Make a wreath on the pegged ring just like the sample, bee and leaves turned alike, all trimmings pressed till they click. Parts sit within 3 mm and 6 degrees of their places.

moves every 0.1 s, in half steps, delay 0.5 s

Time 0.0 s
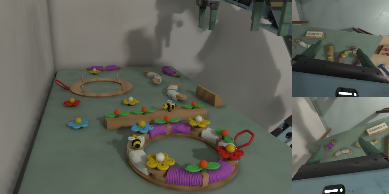C519 R561522519501600501513500401110e581477592 L577515417501600500513500401110e632478366

hold
B502502500
B506506500
B511511500
B517517500
B522522500
B526527500
B530531500
B532533500
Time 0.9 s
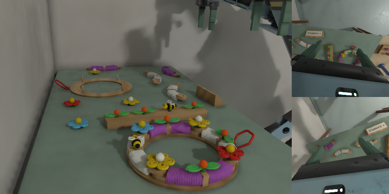C519 R560522518500600500513500401110e580477591 L576515417501600500513500401110e631478365

B534534500
B535536500
B535535500
B534534501
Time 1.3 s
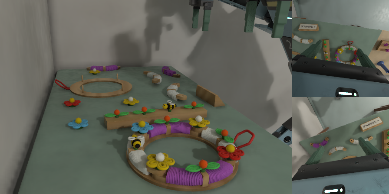C519 R551522506501600500514500401110e572477581 L567515404501600500513500401110e623478355

B532532501
B529530500
B525526500
B520521500
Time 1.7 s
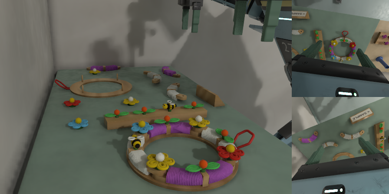C519 R538522488501600500513500401110e560477564 L554515387501600500513500401110e611478338

B516516500
B510510500
B505504500
hold
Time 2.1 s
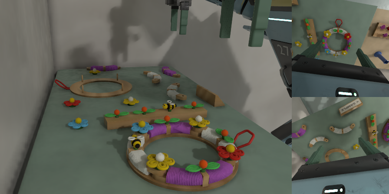C519 R526522473501600501514501401110e548477548 L542515371501600500514500401110e599478322

hold
hold
hold
R500500518500510500460
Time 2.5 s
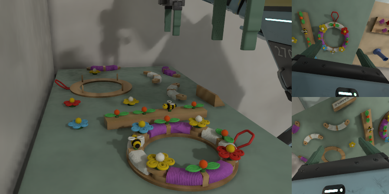C519 R521522466501600501514501401110e541477539 L537515364501600500514500401110e593478314

R501500543500520500460
R503500565500532500460
R504500582500542500460
R504500598500548500471e550508581
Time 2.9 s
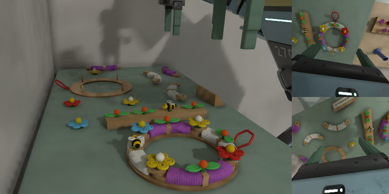C519 R521522466501600501514500401110e541477539 L537515365501600500514500401110e592478314

R505500609500552500500e560512587
R504502613500556500500e562518581
R504508613500556500500
R504518610500554500500
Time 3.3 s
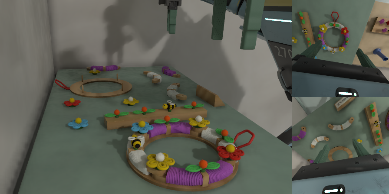C519 R522522477500600500495500400067e544478547 L537515365501600500514500401110e592478313

R504526610500554500500
R504536608500554500500
R503546602500552500500
R504558595501548498500
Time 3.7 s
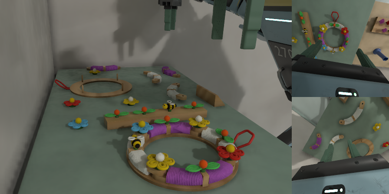C519 R523522497500600500461500408045e557481565 L537515365501600500514500401110e592478313

R504566589501544498500
R503578578502538501500
R503586568502532501500
R502590551500526500500
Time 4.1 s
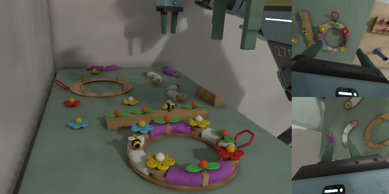C519 R524529524500600499424499435045e572490579 L537515365501600500514500401110e592478313

R500584534500518500500
R499572520502510501500
R499556510
R500536503
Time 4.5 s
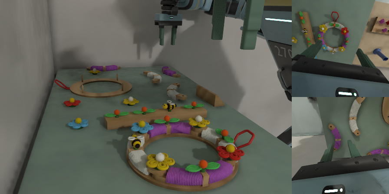C519 R525544542500600500408500462045e585499586 L537515365501600500514500401110e592478313

R500520500500500500500
R500508500
R500504500
hold
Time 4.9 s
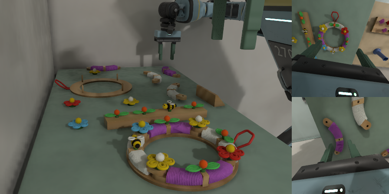C519 R525561549500600500404500473045e591503588 L537515365501600500514500401110e592478313

hold
hold
R503518503
R505536504498500499500
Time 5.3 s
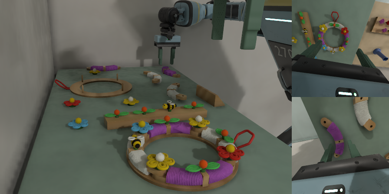C519 R525565549500600500404500473045e591504588 L537515365501600500514500401110e592478313

R505540504
R502534501
R503522500
R500510500
R500502500
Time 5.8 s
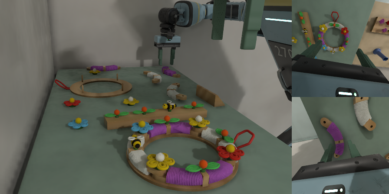C519 R525567549500600500404500473045e591504588 L537515365501600500514500401110e592478313

hold
R500500500500500500460
R500500500500500500460
R500500500500500500460
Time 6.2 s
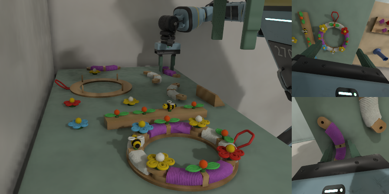C519 R526574549501600499404500473045e591505588 L537515365501600500514500401110e592478313

R500500500500500500490
R500500500500500500490
R500500500500500500490
hold
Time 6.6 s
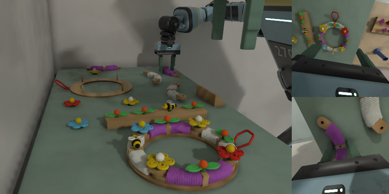C519 R526575549501600499404500473043e591505588 L537515365501600500514500401110e592478313

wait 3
R500478500
R497456495500498500500
R485438477500490500500
R471432457500478500500
R453446432500464500500
R438466412500454500500e404478459
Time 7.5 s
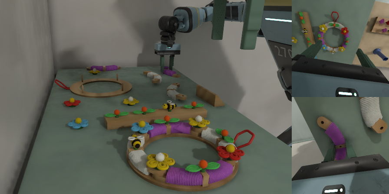C519 R526574549501600499404501473031e591505588 L537515365501600500514500401110e592478313

R429484401501450498500e393476444
R429494398502448501500
R430500397502448501500
R429500398499448502500
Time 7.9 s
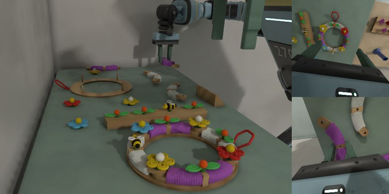C519 R522561543500600499407500462031e587504587 L537515365501600500514500401110e592478313

R429500398499448502500
R430500400499448502500e424490407
R429500398500448500500e432494401
R427498397500448500500e436500389
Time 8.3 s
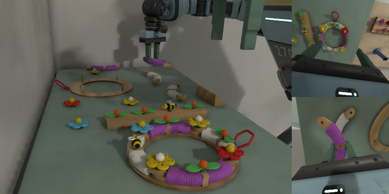C519 R506558522501600500429501430031e565499576 L537515365501600500514500401110e592478313

R430500397500448500500
R430500400500448503500
R435504409500452503500
R440500416499456502500
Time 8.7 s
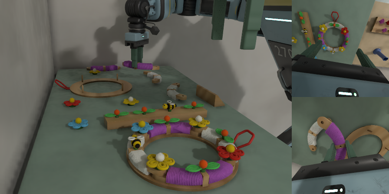C519 R491558500501600500461500408031e546498557 L537515365501600500514500401110e592478313

R452504433499464502500
R465510452500474503500
R479512475502486501500
R492512491
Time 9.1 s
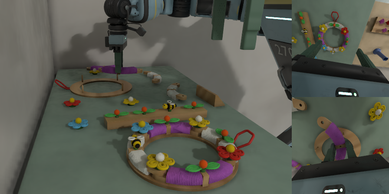C519 R475558478501600500499500400031e534499531 L537515365501600500514500401110e592477313

R497508500
R499506502
hold
hold
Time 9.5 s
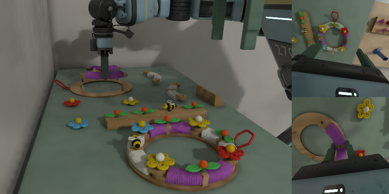C519 R466559465501600500522500402031e530501508 L537515365501600500514500401110e592477313

hold
hold
hold
R500498503
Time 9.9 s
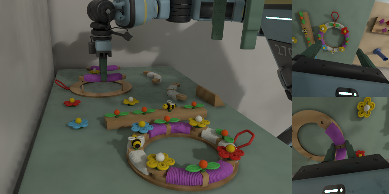C519 R465561464501600501524500403031e530502504 L537515365501600500514500401110e592477313

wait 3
R500506503
R498512506
R496512507498500499500
R497510503
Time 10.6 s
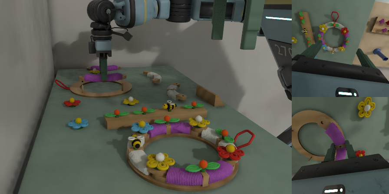C519 R465561465500600501524500403031e530502505 L537515365501600500514500401110e592477313

R500514500
R500518500
R500524500
R500530500
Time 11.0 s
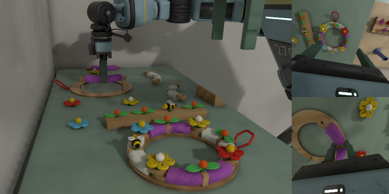C519 R465562465501600500524500403031e530503505 L537515365501600500514500401110e592477313

R500532500
R499528502
R500522500
R500512500
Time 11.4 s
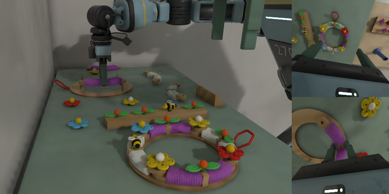C519 R465565466501600500524500403031e530505505 L537515365501600500514500401110e592477313

R500504500
hold
hold
R500500500500502500513
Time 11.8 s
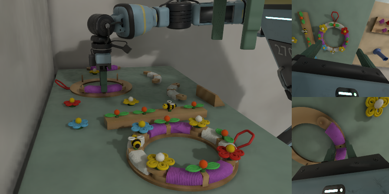C519 R465572466501600500524500403031e530508504 L537515365501600500514500401110e592477313

hold
R500500500500500500500
hold
R500490500
R500472500
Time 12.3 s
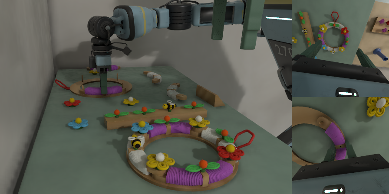C519 R465573466501600500523500403031e530509504 L537515365501600500514500401110e592477313

R500448500
R500428500
R500414500
R501402498
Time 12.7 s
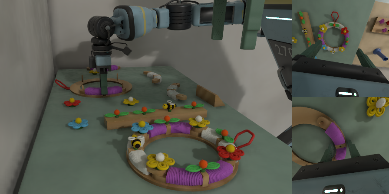C519 R465573466501600500523500403044e530509504 L537515365501600500514500401110e592477313

R501404498
R502418501
R502438501
R500456500
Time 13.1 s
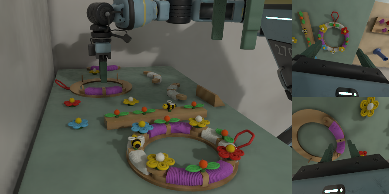C519 R464560466501600500523500403044e530504505 L537515365501600500514500401110e592477313

R500476500
hold
R500500500
hold
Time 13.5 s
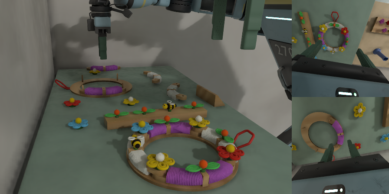C519 R465541466501600500523500403044e531494504 L537515365501600500514500401110e592477313

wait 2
B501500500
B509501500
B524503500
B539506500
